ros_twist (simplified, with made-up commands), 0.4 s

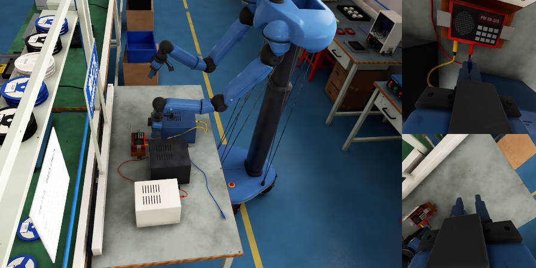R 639 -130 269, 34 -19 -92, -49 -87 0, 30. L 644 199 84, 13 0 -99, 0 -100 0, 8. Base. Camera 690 1509 1352, -17 -71 -69, -98 15 9

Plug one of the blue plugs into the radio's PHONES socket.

right_twist: {linear: {x: 0.000, y: 0.000, z: 0.000}, angular: {x: 0.00, y: 0.00, z: 0.00}}
right_gripper: {position: 0.030}
left_twist: {linear: {x: 0.009, y: -0.030, z: -0.021}, angular: {x: 0.00, y: 0.00, z: 0.00}}
left_gripper: {position: 0.000}
cmd_vel: {linear: {x: 0.000, y: 0.000}, angular: {z: 0.000}}
